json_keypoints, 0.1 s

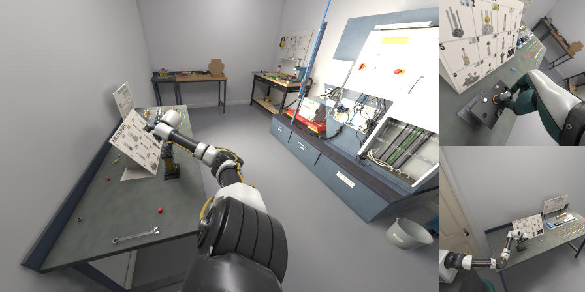R 457 -662 1038, 1 0 -100, 69 -72 1, 2, tips 17 34 124, 17 58 126, 7 45 70, -10 42 62, -21 40 56. Base. Head -74 35. Camera 22 -92 1510, 21 -79 -58, -96 -27 1
{"arm": {"points": [455.4, -661.9, 1158.3, 449.1, -653.9, 1038.2, 464.4, -669.9, 1038.3], "thumb": [16.7, 34.1, 124.2], "index": [16.9, 57.7, 125.6], "middle": [6.8, 44.7, 69.6], "ring": [-10.1, 41.7, 62.2], "little": [-21.3, 40.5, 56.5]}, "base": [0.0, 0.0, 0.000], "head": [-1.300, 0.608]}

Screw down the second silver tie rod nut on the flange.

{"arm": {"points": [455.4, -661.7, 1158.5, 447.4, -652.0, 1038.4, 465.9, -671.4, 1038.6], "thumb": [18.7, 30.1, 124.2], "index": [14.9, 61.7, 125.6], "middle": [6.8, 44.6, 68.7], "ring": [-10.1, 41.7, 62.4], "little": [-20.9, 40.5, 56.4]}, "head": [-1.299, 0.608]}
